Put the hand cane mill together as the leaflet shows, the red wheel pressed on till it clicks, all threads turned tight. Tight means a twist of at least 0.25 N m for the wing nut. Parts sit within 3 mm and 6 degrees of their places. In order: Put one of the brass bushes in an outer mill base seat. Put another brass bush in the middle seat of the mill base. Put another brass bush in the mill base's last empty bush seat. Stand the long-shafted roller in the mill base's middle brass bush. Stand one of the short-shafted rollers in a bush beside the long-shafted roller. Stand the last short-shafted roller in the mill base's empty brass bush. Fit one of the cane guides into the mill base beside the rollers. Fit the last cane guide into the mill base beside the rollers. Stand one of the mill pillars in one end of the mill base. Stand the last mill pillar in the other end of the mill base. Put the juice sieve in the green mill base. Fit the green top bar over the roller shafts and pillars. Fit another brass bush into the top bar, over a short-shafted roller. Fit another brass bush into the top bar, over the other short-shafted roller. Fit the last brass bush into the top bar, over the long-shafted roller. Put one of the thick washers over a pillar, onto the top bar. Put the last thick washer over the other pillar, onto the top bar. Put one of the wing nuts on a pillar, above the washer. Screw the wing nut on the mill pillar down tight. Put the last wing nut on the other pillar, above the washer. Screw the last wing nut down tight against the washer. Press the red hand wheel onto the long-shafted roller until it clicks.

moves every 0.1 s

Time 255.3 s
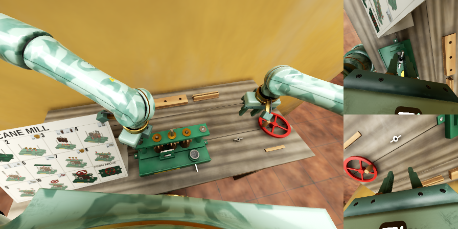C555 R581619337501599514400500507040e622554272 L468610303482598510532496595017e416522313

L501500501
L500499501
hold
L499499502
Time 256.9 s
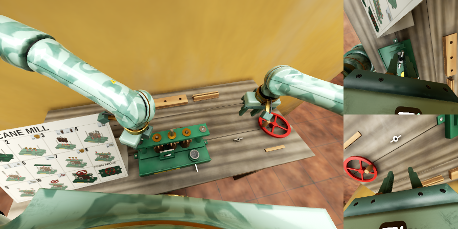C555 R581619337501599515400500507040e622554272 L468612303482598510532496595017e416524313

L499505500
L499505501500502500500
L500504501500508500500
L500504501501514500500
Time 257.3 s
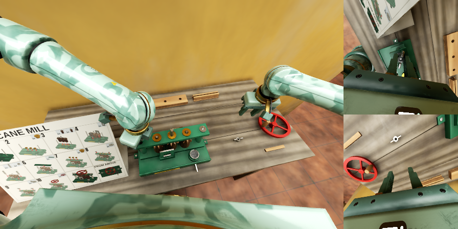C555 R581619337500599515400500507040e622554272 L468613303482598510537497593017e416525313

L500504501501517500500
L500504501501518500500
L500504501501519499500
L500504501500519499500
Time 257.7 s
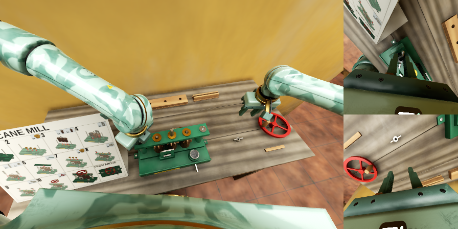C555 R581619337500599515400500507040e622554272 L468613303486598515560497580017e414526313

L500504501500519499500
L500504501501518500500
L500504501501518500500
L500504501500519499500
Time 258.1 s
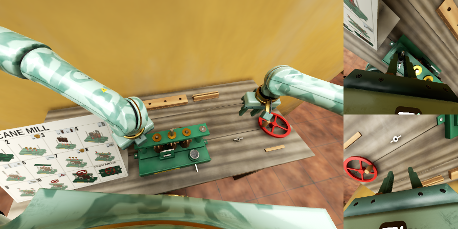C555 R581619337500599515400500507040e622554272 L468613303490598518579497561017e411527312

L500504501500519499500
L500504501500517499533
L500504501500511499500
hold
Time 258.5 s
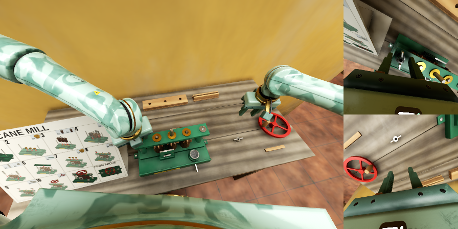C555 R581619337501599514400500507040e622554272 L468614303495598519591496542050e408529311

hold
hold
L500497499495500499500
L500496499489500498500
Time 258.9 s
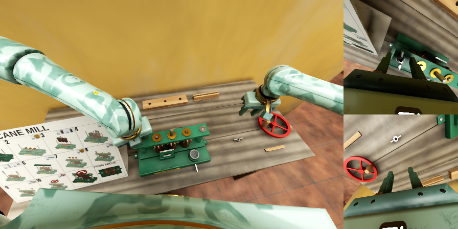C555 R581619337500599515400500507040e622553272 L468613303496598517591497541050e406529310

L500496498487500497500
L500497501488499496500
L502498514492496497500
L505499526497493499500
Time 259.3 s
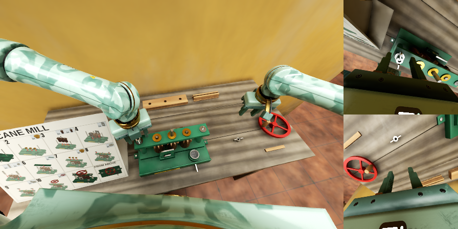C555 R581619337501599515400500507040e622554272 L468612305500600500590500544050e402529308

L515500525500491500500
L524500516500491500500
L527499501500491500500
L523499487501490500500
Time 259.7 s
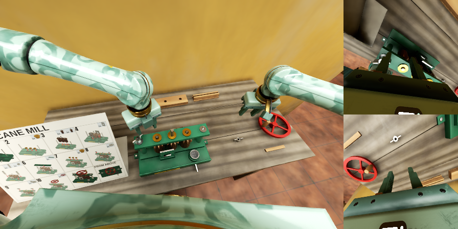C555 R581619337501599514400500507040e622554272 L477612312500600499583500555050e410529312

L511499477501490500500
L497500472500491500500
L482500479500491500500
L472500489500490499500
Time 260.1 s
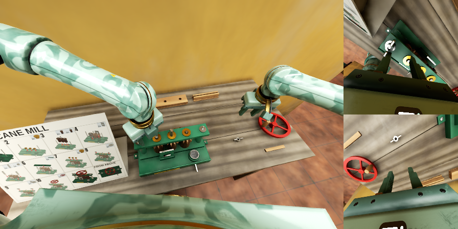C555 R581619337500599514400499507040e622553272 L476612303500600500575500566049e411527312

L470500504500490500500
L474500518500491501500
L488500527499491501500
L502500529500491500500
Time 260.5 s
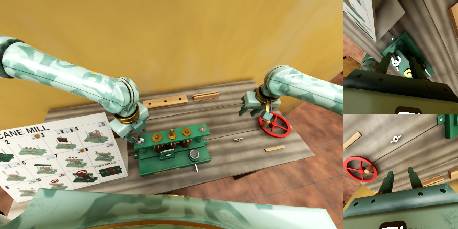C555 R581619337501599515400500507040e622554272 L467612309500600500564500577050e402527308

L517499522501491500500
L525499512501491500500
L525499495500491500500
L519499482500491500500
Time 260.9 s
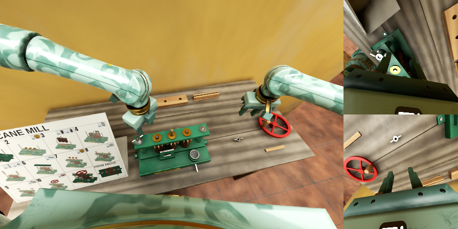C555 R581619337501599514400500507040e622554272 L475612313500600500553500585050e410527311

L506499474500491500500
R500499499 L491500473500490500500
L477500482500490499500
L469500493500491499500
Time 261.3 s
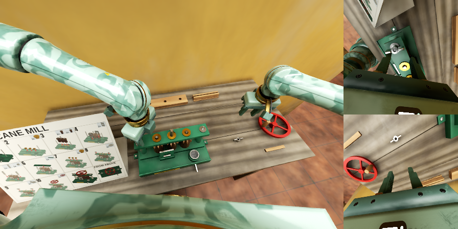C555 R581619337500599514400499507040e622553272 L475612305500600500542500591050e408525310

L471500508500491500500
L478500521500491501500
L493500528499491501500
L508499528500491500500
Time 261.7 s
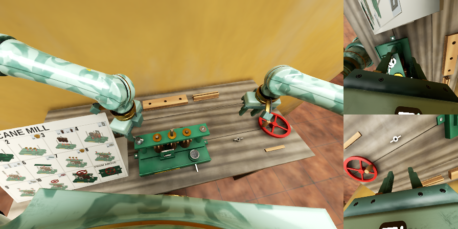C555 R581619337501599515400500507040e622553272 L465612311500600499528501596050e400525307

L520499518501491500500
L526499504501490500500
L523499488500490500500
L515499477500491500500
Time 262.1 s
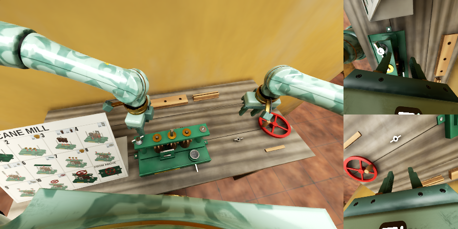C555 R581619337501599514400500507040e622553272 L474612314500600500513500599050e409524311

L499500472500491500500
L485500474500491499500
L474500484500491499500
L468500497500490500500
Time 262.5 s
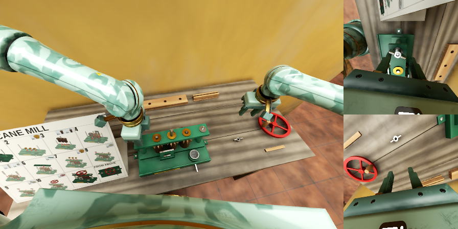C555 R581619337500599514400499507040e622553272 L469612305501600501500499600050e404523309

L473500513499490501500
L483499524499491501500
L499499527500491500500
L513499524501491500500
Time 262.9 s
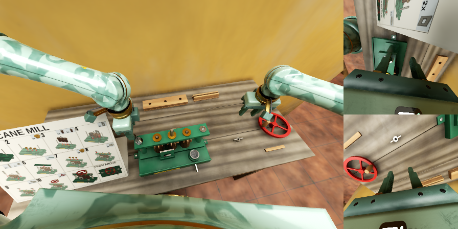C555 R581619337501599515400500507040e622554272 L462612312500600500485501599050e398523305

L522500512501491500500
L526500498500491500500
L520499483500491500500
L509499473500491500500
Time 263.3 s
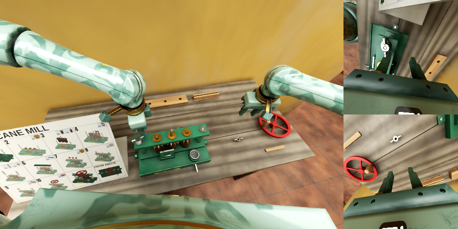C555 R581619337501599514400500507040e622553271 L471612312500600500472500596049e408522310

L493499471500491500500
L480499475500490500500
L473500488500490499500
L474501500499491500500
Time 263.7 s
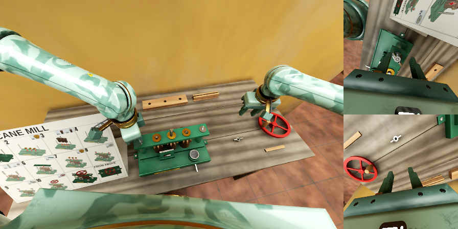C555 R581619337500599515400499507040e622553272 L465612304500600501458499591050e401521307

L497503500499491500500
L521505494500492500500
L521504493500495501500
L509501496
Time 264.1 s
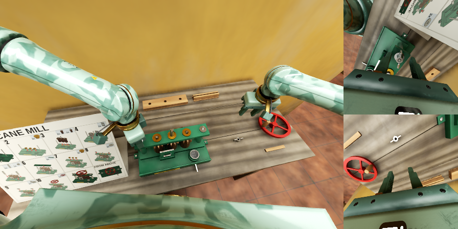C555 R580619337500599514400499507040e622553272 L468614303500600500448500586050e406522309

hold
L498500500500500499460
L500500500500500499460
L501499499500500500460
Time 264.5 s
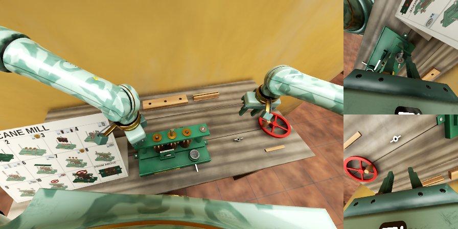C555 R581619337501599515400500507040e622553272 L468614302500600500448500585017e406522309

L500499500500500500483
hold
hold
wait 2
L500499500500522500500
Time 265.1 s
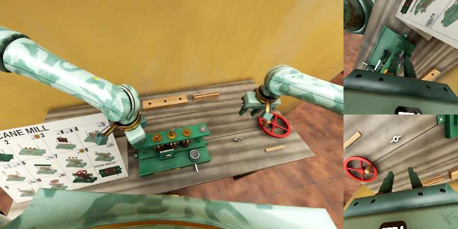C555 R581619337501599515400500507040e622553272 L468614302500600500448500585017e406522309

L500499500500544500500
L500499500500552500500
L500499500500552500500
L500499500500552501500
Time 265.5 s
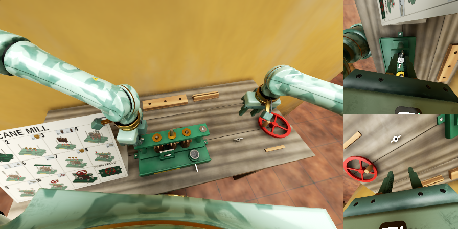C555 R581619337501599515400500507040e622553272 L468614302500600500516500599017e405524309

L500499500500553501500
L500499500500553500500
L500499500500549500500
L500499500500531500500
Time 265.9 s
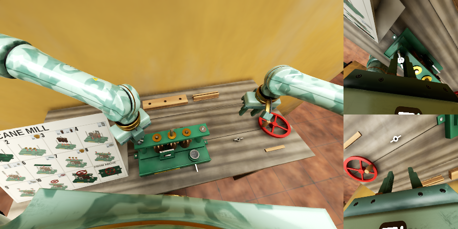C555 R581619337501599515400500507040e622553272 L468614303500600500579500561016e404527309

L500499500500513500500
hold
hold
R499502498500493499496 L500499500500501500516
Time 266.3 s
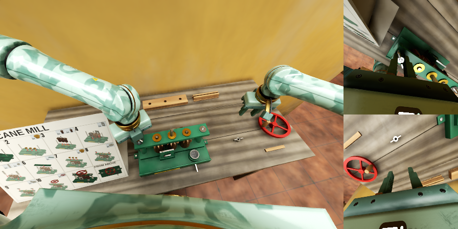C555 R581619337501599515400500507040e622553272 L468614303500600500584500554016e403527309

R499505495499486499500 L500498500
R500506494499483499500 L500490500
R500506494499481499500 L499481501500500500500
R499506493499481499500 L494473509500496500500
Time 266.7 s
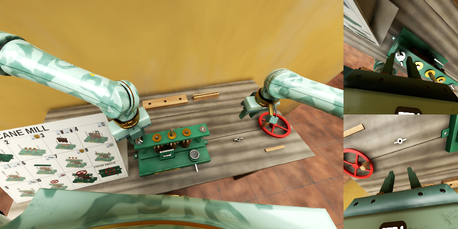C555 R580622335499599513402502482036e623555270 L468610303500600500585500553032e403524308

R499506493499481499500 L488471520499493500500
R499505494499481499500 L481481533499490499500
R499506494498481499500 L476495542499487499500
R499507493498481499500 L473503546499486499500
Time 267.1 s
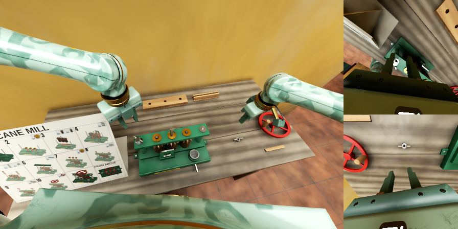C555 R580624333498599512409503458036e623556269 L462602314501600499577500563032e394520302

R499506493499482499500 L473506546499486499500
R500505494499482499500 L473507546500485499500
R500506494499481499500 L473508545500484499500
R500507493499481499500 L472509542500483499500
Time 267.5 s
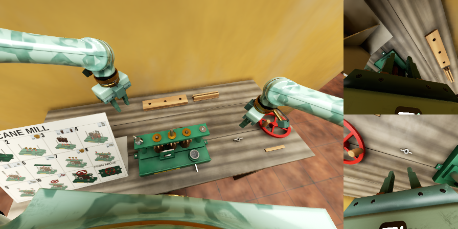C555 R580627330496600509427503432036e623557268 L449605337504600498559500581032e391524300

R500506493499481498500 L472509539500482499500
R500505494499481498500 L472509533500482498500
R499506494498482499500 L474509526500482498500e499506500
R499506493498482499500 L475510518500482499500e498505499
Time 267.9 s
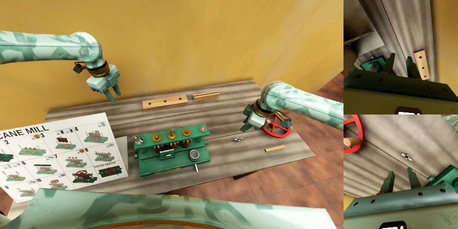C555 R580630327497600506450504414036e623558268 L438609351508600498536500593032e390528300

R500506493499481499500 L477509513500482499500e496504497
R500506493499481499500 L478509506500481498500
R500506493499481499500 L479509501500481498500
R500506494499481499500 L480510496501482498500
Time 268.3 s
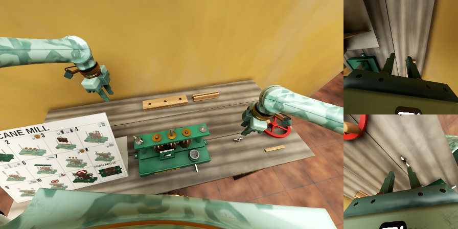C555 R580633324497600503476503403036e623559267 L428613355511599499508500600032e387530298

R500506494499482499500 L481509491501482498500
R500507493499482498500 L482509487500482498500
R500508493499481498500 L483508485500482498500
R500512494499482499500 L486507486500485498500
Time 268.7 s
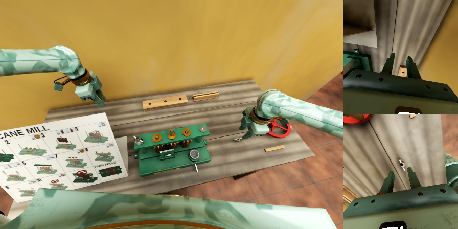C555 R580637322499600501505501400036e623561267 L420617350513599503481499598032e380532292

R500515495499485499500 L489505489500489499500e488505486
R500514497499491499500 L494503494500494500500e493507492
R500511499 L498501498500498500500e498504498
R500508499
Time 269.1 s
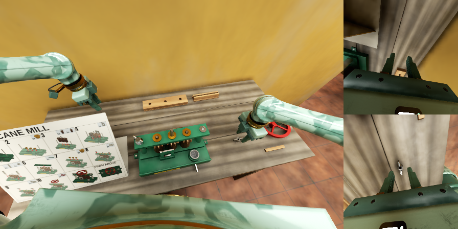C555 R580643320501600500519500402036e621564267 L417619348514599505470500595032e377534288

R500504499
hold
hold
hold
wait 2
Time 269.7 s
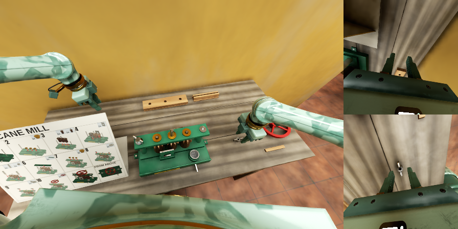C555 R580644320501600500519500402036e621564267 L417619348514599505470500596032e377534288

R500505501500499501494
R499510502
R499514501
R500515500
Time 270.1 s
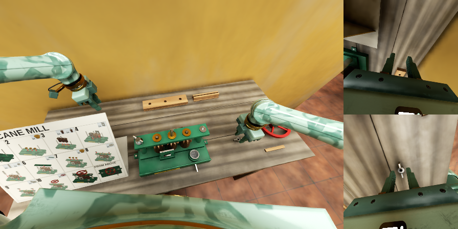C555 R579648321500600500520500402030e620566267 L417619348514599505470500596032e377534288

R500513499
R499510499
R500506499
hold
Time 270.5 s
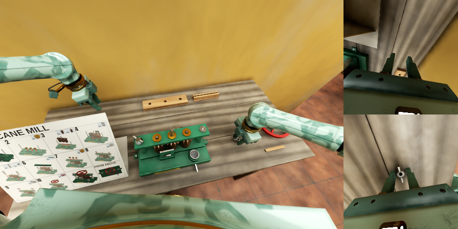C555 R579652321500600500520500402030e619568268 L417619348514599505470500596032e377534288

hold
R500499500500500500470
hold
hold
hold
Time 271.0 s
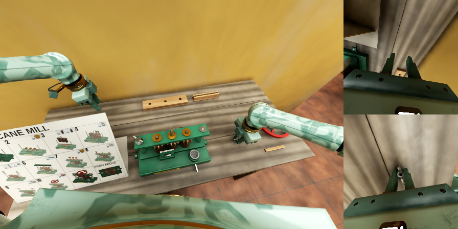C555 R579652321500600500520500402017e619568268 L417619348514599505470500596032e377534288

R500498499
R500491499
R498481500
R491469500
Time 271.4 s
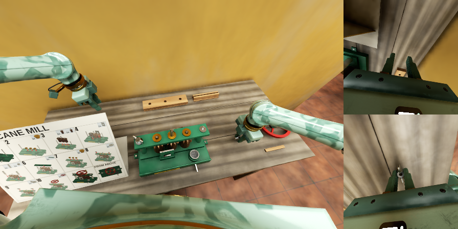C555 R579647321500600500520500402017e620567267 L417619348514599505470500596032e377534288

R481461499
R473459497
R468460497
R466462497e493486519
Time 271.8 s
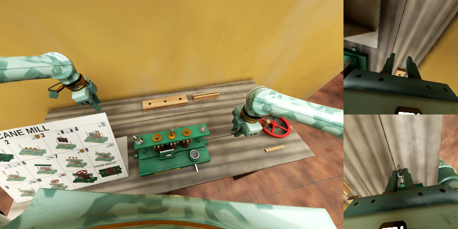C555 R567629320500600500520500402017e620561271 L417619348514599505470500596032e377534288

R464464496e490486522
R463465496500500500500
R462465496
R462465496
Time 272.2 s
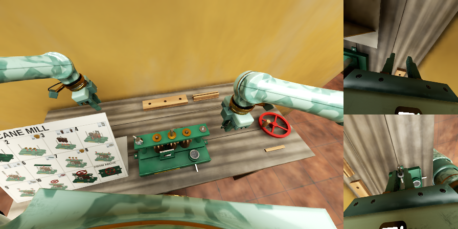C555 R551614318500600500520500402017e614555281 L417619348514599505470500596032e377534288

R462466497
R460468496
R461474496
R468489496
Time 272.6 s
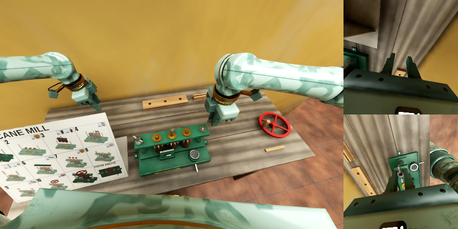C555 R534602316500600500520500402017e604547293 L417619348514599505470500596032e377534288

R477504497
R489510498
R497510499
R500507500
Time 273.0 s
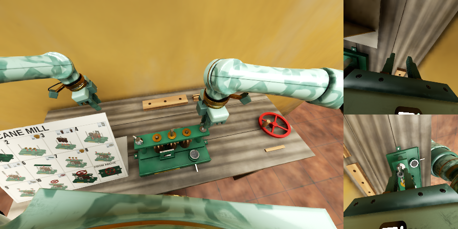C555 R530606316500600499520499402017e599549296 L417619348514599505471500596032e377534288

R500503500
R500501500
hold
hold
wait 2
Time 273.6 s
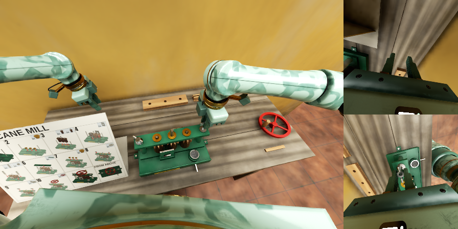C555 R530607316500600500520500402017e599550296 L417619348514599505470500596032e377534288

R500502499501500501500
R500504499502500501500
R500505499
R500505499
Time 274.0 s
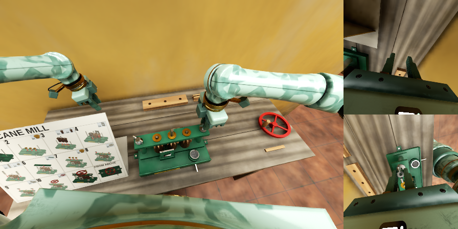C555 R530608316499600501520501402017e599551295 L417619348514599505470500596032e377534288

R499504500
R498504500
R498504499
R500503499
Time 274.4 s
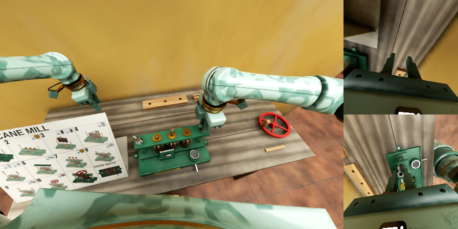C555 R529610316499600501520501402017e599553295 L417619348514599505470500596032e377534288

hold
R500500500
R500500500
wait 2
R500501499
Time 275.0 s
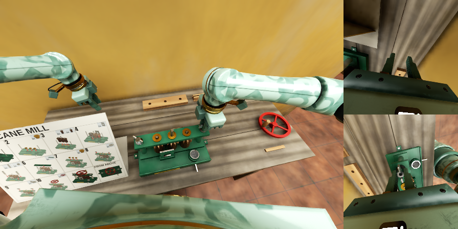C555 R529611316499600501520501402017e599553295 L417619348514599505470500596032e377534288

R500504499
R500505500
R500505500500503500500
R500503499500522500500
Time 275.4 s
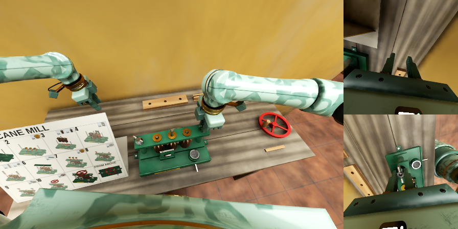C555 R529612316499600501514501401017e599554295 L417618348514599505470500596032e377534288

R500503499500543500500
R500503499500553501500e500495501
R500503499500552501533
R500503499500533500500
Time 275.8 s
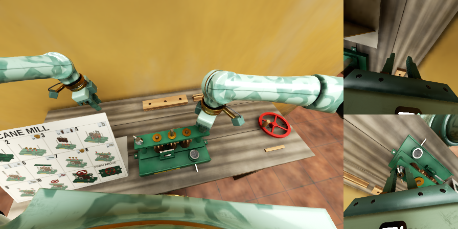C555 R529613316499600501446501416041e598551296 L417619348514599505470500596032e377534288

R500502499500512500500
hold
R501498497
R506496486500496500500
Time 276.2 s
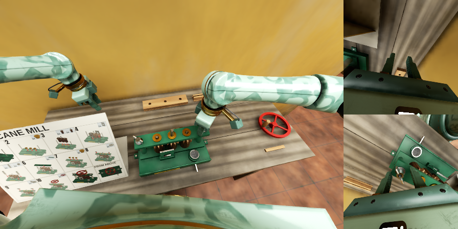C555 R529613315499600501443500418050e599551296 L417619348514599505470500596032e377534288

R509494474499492499500
R501495470499491499500
R488497474500491500500
R477499485500490500500
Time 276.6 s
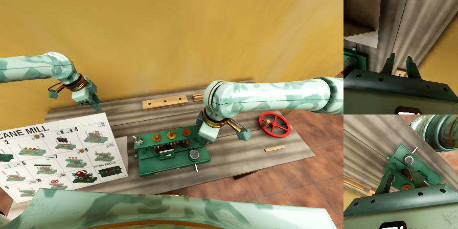C555 R528612304500600501454501411050e600550295 L417619348514599505470500596032e376534288

R473499498499490500500
R479499513499491500500e479505510
R489499524500491500500e488506505
R505500526500490500500
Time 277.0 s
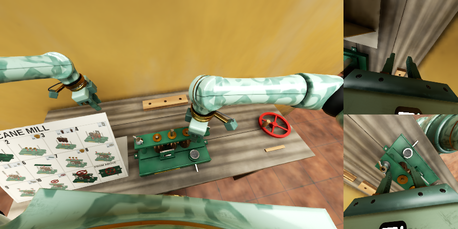C555 R521611310500600500468500405049e592551300 L417619348514599505471500596032e377534288

R519500522500490500500
R528500510501491500500
R531500496501491500500
R525500482500491500500
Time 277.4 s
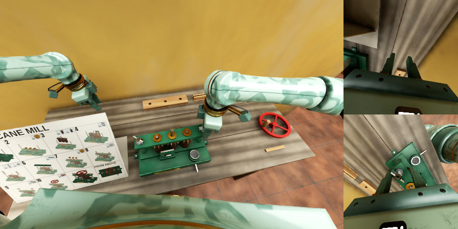C555 R532611312500600500481500402050e600552294 L417619348514599505470500596032e377534288

R514500473500491500500
R497500473500491500500
R484500477500491500500
R475500490500490500500
